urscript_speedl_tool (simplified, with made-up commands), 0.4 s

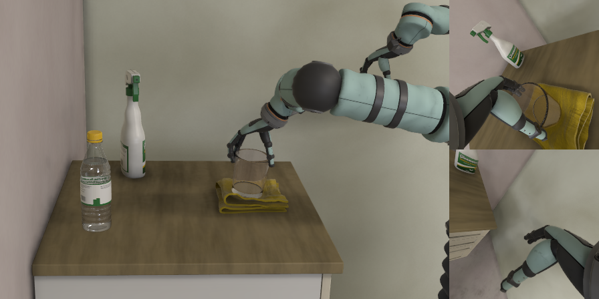R 395 381 1764, 0 100 0, -59 0 81, 81, tips 13 -10 103, 18 89 104, 3 90 105. L 81 525 1572, 0 100 0, 92 0 -40, 80, tips 13 9 103, 18 -85 105, 3 -82 106. Camera 627, 1 30 95, 100 -3 0

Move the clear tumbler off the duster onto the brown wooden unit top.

right: speedl(in_tool([0.000, 0.000, 0.000, 0.00, 0.00, 0.00]), a=5)
right: rq_move(0)
right: set_thumb([0.000, 0.000, 0.000])
right: set_index([0.000, 0.000, 0.000])
right: set_middle([0.000, 0.000, 0.000])
left: speedl(in_tool([-0.026, -0.002, -0.002, 0.00, 0.01, -0.12]), a=5)
left: rq_move(50)
left: set_thumb([0.000, 0.000, 0.000])
left: set_index([0.000, 0.000, 0.000])
left: set_middle([0.000, 0.000, 0.000])
